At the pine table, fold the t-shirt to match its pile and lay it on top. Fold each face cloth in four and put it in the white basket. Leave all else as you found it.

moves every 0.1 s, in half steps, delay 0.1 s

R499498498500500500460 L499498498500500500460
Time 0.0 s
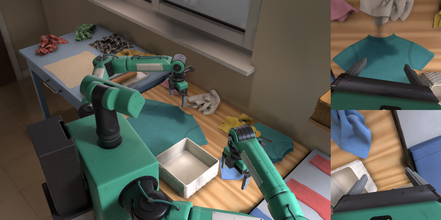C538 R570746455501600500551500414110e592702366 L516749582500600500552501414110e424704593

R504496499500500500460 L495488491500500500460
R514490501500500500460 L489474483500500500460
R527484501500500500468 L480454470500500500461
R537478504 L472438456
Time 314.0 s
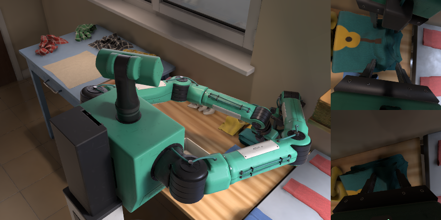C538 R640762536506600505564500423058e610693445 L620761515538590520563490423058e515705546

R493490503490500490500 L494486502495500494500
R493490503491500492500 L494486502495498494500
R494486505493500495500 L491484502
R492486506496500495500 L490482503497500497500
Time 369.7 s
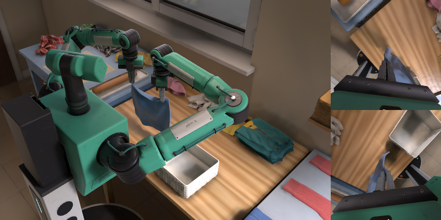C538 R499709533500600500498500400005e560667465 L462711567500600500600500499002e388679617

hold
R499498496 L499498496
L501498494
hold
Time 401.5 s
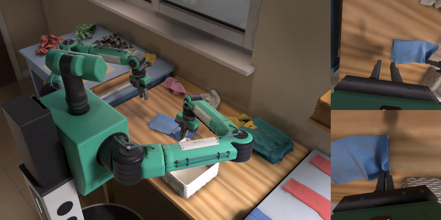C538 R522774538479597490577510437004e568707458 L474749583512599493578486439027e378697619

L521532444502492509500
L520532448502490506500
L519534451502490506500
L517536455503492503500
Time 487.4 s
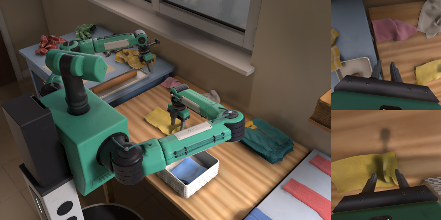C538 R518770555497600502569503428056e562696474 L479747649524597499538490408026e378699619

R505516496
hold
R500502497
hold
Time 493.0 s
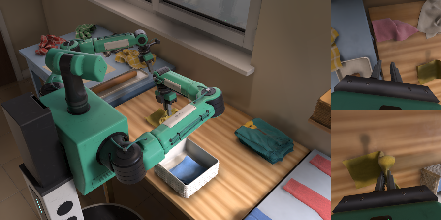C538 R506759567514598485568479430007e545687497 L479747649524597499538490408026e378699619

R493502503497500497500
R486504511495500494500 L499498498
R478510518491500492500
R475514523490500490500
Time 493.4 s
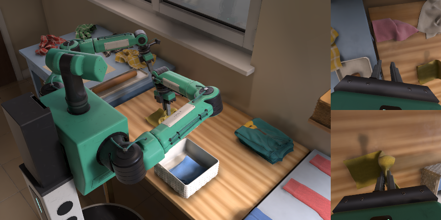C538 R504759569516597483568477430007e543687500 L479747649524597499538490408026e378699619

R473518524488500489500
R475518523490500488500
R476522522490500488500
R478522520490500488500
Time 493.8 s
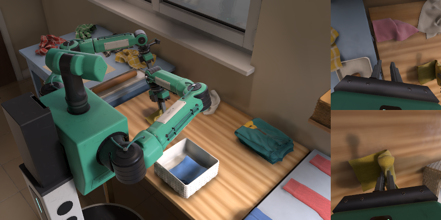C538 R499763574523594475565466432007e532690509 L479747649524597499538490408026e378699619

R478526518490500490500
R480524516490498490500
R483520514494498492500
R484516513498500494500
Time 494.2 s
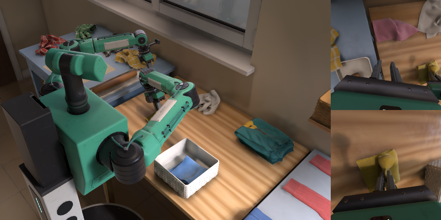C538 R495769579530590468563456436007e521695517 L479747649524597499538490408026e378699619

R489512509497500497500
R492508506
hold
hold
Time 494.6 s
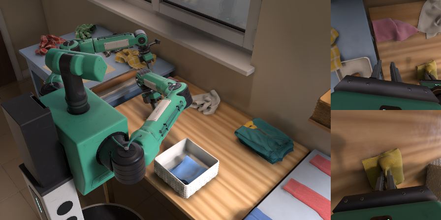C538 R492772581533588466562453437007e515697520 L479747649524597499538490408026e378699619

hold
R496498501502500499523
R491498508
R483498514501500502500
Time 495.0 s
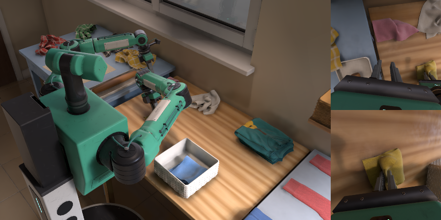C538 R491772582533588466561453437020e514697520 L479747649524597499538490408026e378699619

R480496519
R473494524503500503500
R470492527504500502500e464522513
R475488520507500505500e482520507 Le506498501
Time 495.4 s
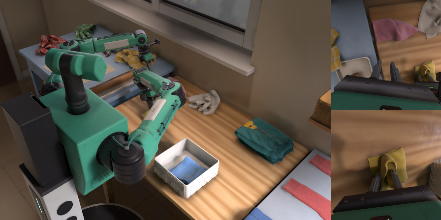C538 R487771587532589467562454436030e509699523 L479747649524597499538490408026e378699619

R486480511509500508500
R498460501514500514500
R507448492519500518500
R513456487521500519500
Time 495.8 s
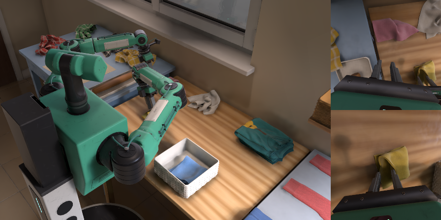C538 R484765589525593474565464433030e510699522 L479747649524597499538490408026e378698619

R516472482518500519500
R523488471518500519500
R534496462517500517500
R548500448517500517500
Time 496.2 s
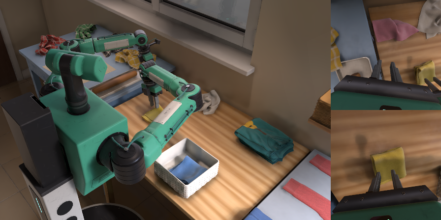C538 R488761585512598488569483429030e526695514 L479747649524597499538490408026e378698619

R553500442517500517500
R550500447513502516500
R538500458509500511500
R520498476
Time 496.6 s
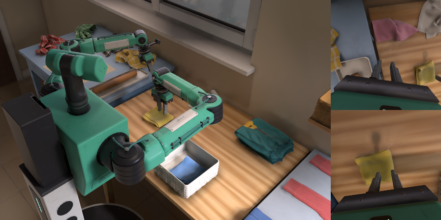C538 R499761574501600499569498428030e545696498 L479747649524597499538490408026e378698619

R505498491501500502500
hold
hold
R499512498504500505516
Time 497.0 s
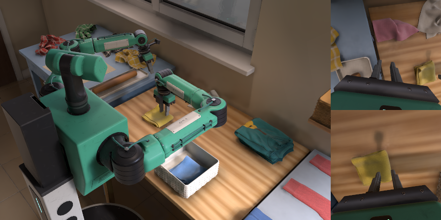C538 R500761573500600500570500428030e549697494 L479747649524597499538490408026e377698619

R497526500509500508500
R497534500510500510500
R496532501510500510500
R497520500
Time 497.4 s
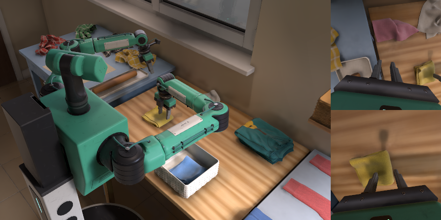C538 R500767573495600506569508428046e551701492 L479747649524597499538490408026e378698619

hold
hold
R499502498
R500510497
R500518497
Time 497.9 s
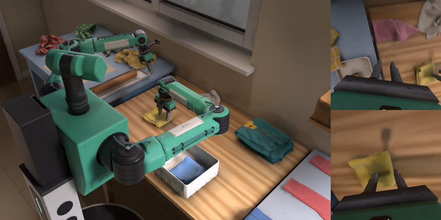C538 R500769574493599507569510429046e552703491 L479747649524597499538490408026e377698619

R500522497
R499522498
R499522498
R500518497
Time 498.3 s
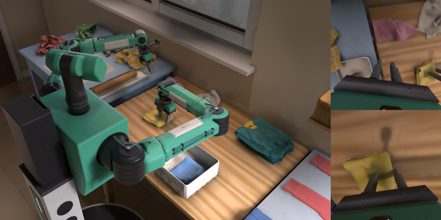C538 R500773574493599507569510429046e551706491 L479747649524597499538490408026e378698619

R500514497
R500510497
hold
hold
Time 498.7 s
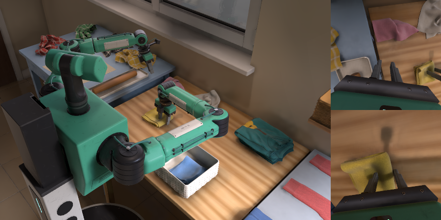C538 R500775574493599508569511429046e551707491 L479747649524597499538490408026e378698619

R500508497499500498490
R500508497499500498490
R502508496497500500490
R502510496497502500490
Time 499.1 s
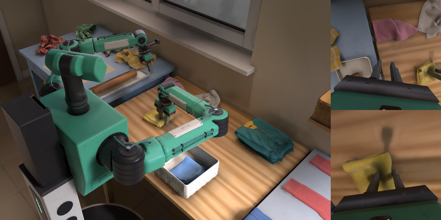C538 R499775574492599508570511429030e551707491 L479747649524597499538490408026e378698619

R502510493499502498490
R502510493499500498490
R503510495497500500490
R503510495496500498490
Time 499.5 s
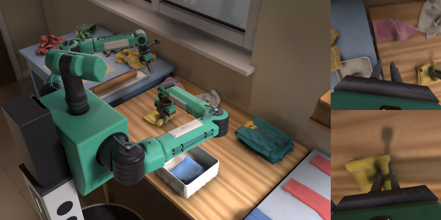C538 R499775574492599509569512429019e551707491 L479747649524597499538490408026e378698619

R503510495497500497491
R503510495499500498491
R505510493499502498491
hold
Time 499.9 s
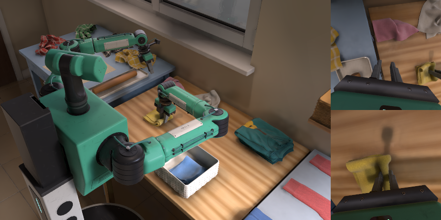C538 R499775574492599509569512429014e551707491 L479747649524597499538490408026e378698619

R503510495496500498493
R503510495496500498493
R502510493499500498494
R502510493499500498494
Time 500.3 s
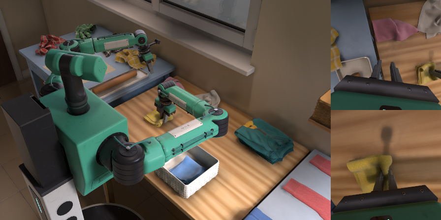C538 R499775574492599508569511429013e551707491 L479747649524597499538490408026e378698619

R503512495497502500494
hold
hold
R503510495499500498500
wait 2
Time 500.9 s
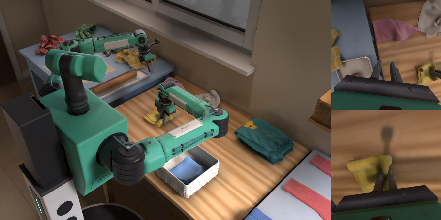C538 R499775574492599508569512429013e551707491 L479747649524597499538490408026e378698619

R502508496497500497500
R500506497493500495500
R499498498492502493500
R497490500492502493500
R496480501494500492500
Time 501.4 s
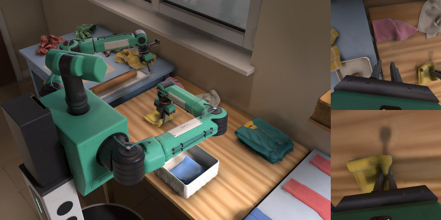C538 R499775574494600506570508429012e550706493 L479747649524597499538490408026e378698619

R496472501494500492500
R496466501495502494500
R498462501496504495500
R498456501497506497500
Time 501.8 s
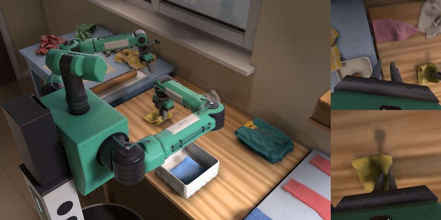C538 R498770575499600501569501428012e547702496 L479747649524597499538490408026e378698619

R497450500500510500500
R497442500500510500500
R499436498500510500500
R499430498500510500500
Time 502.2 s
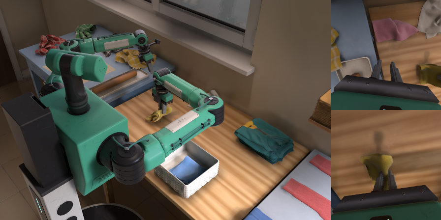C538 R498760575500600500565500424012e547697497 L479747649524597499538490408026e378698619

R499426498500510500500
R500436500500508500500
R499452498500506500500
R500474497500504500500
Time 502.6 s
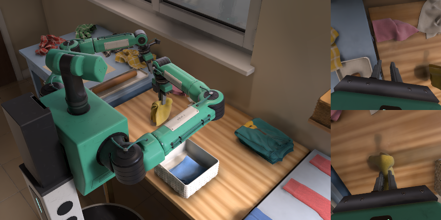C538 R497745576500600500560500420012e546689497 L479747649524597499538490408026e378698619

R500490497
hold
hold
hold
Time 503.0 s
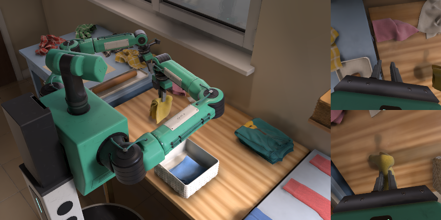C538 R497742576500600500559500419012e546688496 L479747649524597499538490408026e378698619

hold
hold
hold
hold
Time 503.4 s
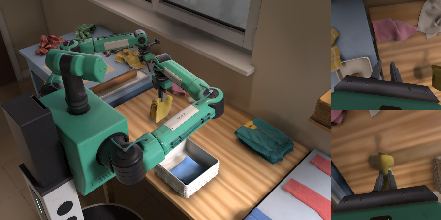C538 R497742576500600500559500419012e546688496 L479747649524597499538490408026e378698619

hold
hold
hold
hold
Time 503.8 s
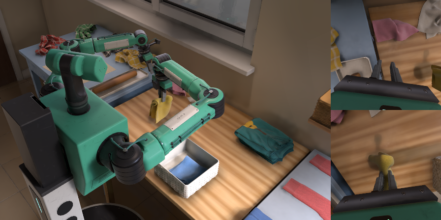C538 R497742576500600500559500419012e546688496 L479747649524597499538490408026e378698619

hold
hold
R503490487500510500500
R508482475500520500500
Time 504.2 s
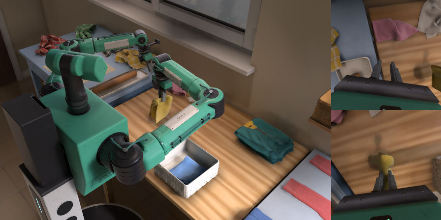C538 R497742576500600500559500419012e546688496 L479747649524597499538490408026e378698619

R514474460500530500500
R517468451500536500500
R518464446500540500500
R518464446498542501500e524474460
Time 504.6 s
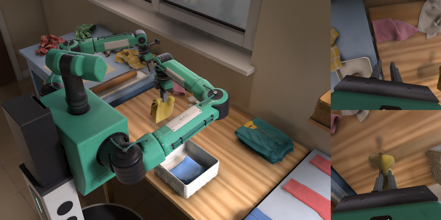C538 R500738569500600500543500410012e550684491 L479747649524597499538490408026e378698619

R518466449498542501500e523474458
R518468449500540500500
R517470448500540500500
R517472448500540500500
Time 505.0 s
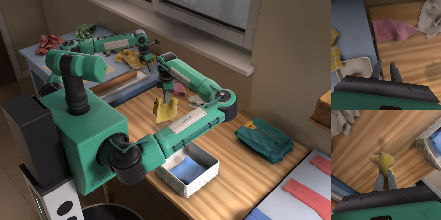C538 R504731558500600500514500401012e555679481 L479747649524597499538490408026e378698619

R518474449500542500500
R518476449498542501500
R518480449498540501500
R518482449499540498500
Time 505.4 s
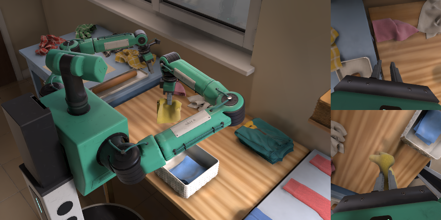C538 R507726548500600500484500401012e560675471 L479747649524597499538490408026e378698619

R518484449499542498500
R518488449500542500500
R518492449500540500500e514488450
R517494451500540500500e512488451
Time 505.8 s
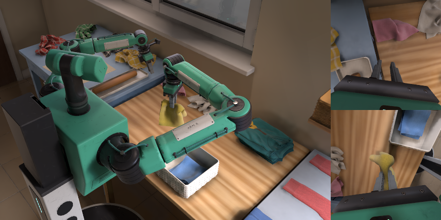C538 R511723538500600500456500410012e563673461 L479747649524597499538490408026e378698619

R517494451500542500500e511490453
R518494452500542500500
R516496453500540500500
R516498453498540501500
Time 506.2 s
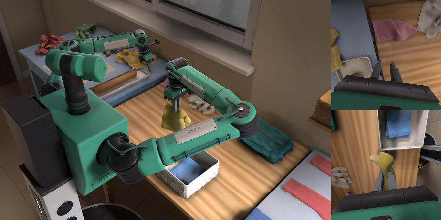C538 R515722528500600500432500427012e566670451 L479747649524597499538490408026e378698619

R516496453498540501500
R518496452500542500500
R516496453499540498500
R516498453499540498500
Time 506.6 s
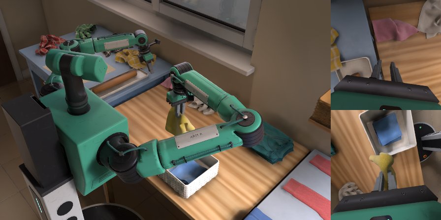C538 R518722519499600500413500450012e567670440 L479747649524597499538490408026e378698619

R515498455500542500500e499494452
R516496453500542500500
R516496453500540500500
R516498453500540500500
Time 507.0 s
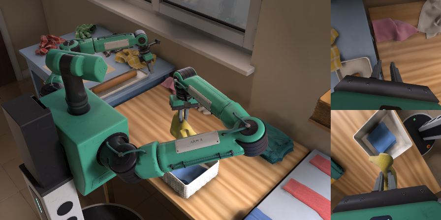C538 R521721509500600500403500478012e568669429 L479747649524597499538490408026e378698619

R516498456499542498500
R516498456499542498500
R516498456500540500500
R516498453500540500500
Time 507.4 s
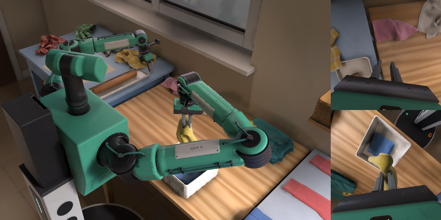C538 R525721500500600500400500507012e567670418 L479747649524597499538490408026e378698619

R518498452499540498500
R516500456497538497500e490502456
R510500471497524497500
hold
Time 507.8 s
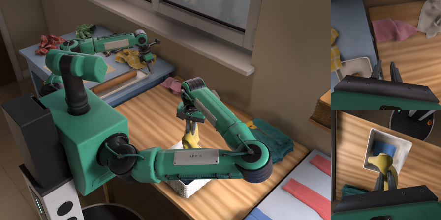C538 R529722491501600500406501535011e566672407 L479747649524597499538490408026e378698619

hold
hold
hold
hold
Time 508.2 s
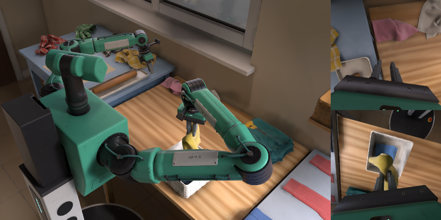C538 R529722490501600499408502538011e565672405 L479747649524597499538490408026e378698619

hold
hold
R507502477499518498500
R516506456497534497500
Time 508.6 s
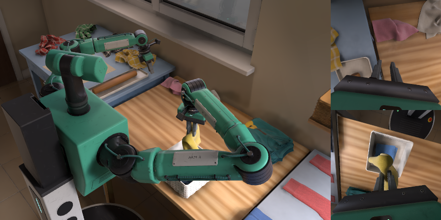C538 R529722490501600499408502538011e565672405 L479747649524597499538490408026e378698619

R520508448498540494500
R517510455498540494500
R512512467496538495500
R508516481495532494500
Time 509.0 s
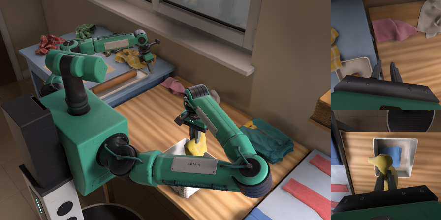C538 R533724481504600497421505561011e563676396 L479747649524597499538490408026e378698619

R504526492495518494500
R501536494495506494500
R499546496495500494500e507504515
R497552497495500494500e509506521
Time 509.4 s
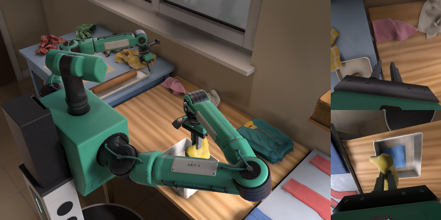C538 R534729478507600493431510572011e564677396 L479747649524597499538490408026e378699619

R499554498495500494500e510508522
R499552498495500494500
R499544498495500494500
R496534501495500494500
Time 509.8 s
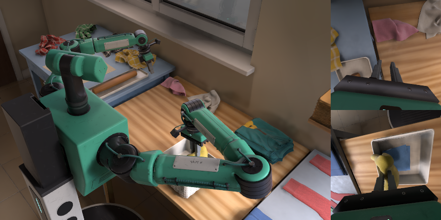C538 R534741478511599489431515571011e566679400 L479747649524597499538490408026e378698619

R491526505496500495500
R486522511495500497500
R480520516495500494500
R478520520495500494500
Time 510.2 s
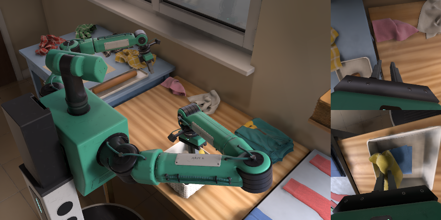C538 R533747479514598485432520570011e568680406 L479747649524597499538490408026e378698619

R478518520495500494500
R478518520496500495500
R478520518497500497500e506494552
R480520516
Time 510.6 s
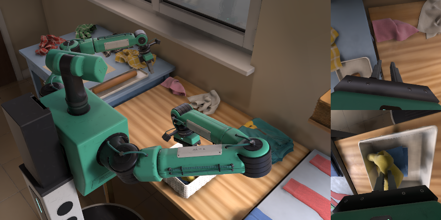C538 R528751484518597482433525569011e570679419 L479747649524597499538490408026e378698619

R481520515
R481522515
R483522514
R484520515
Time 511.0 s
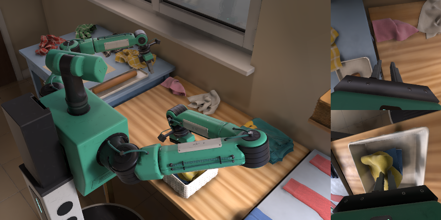C538 R524756488518597481433526569011e570679429 L479747649524597499538490408026e378698619

R483520514
R484520513
R486518511
R486518511
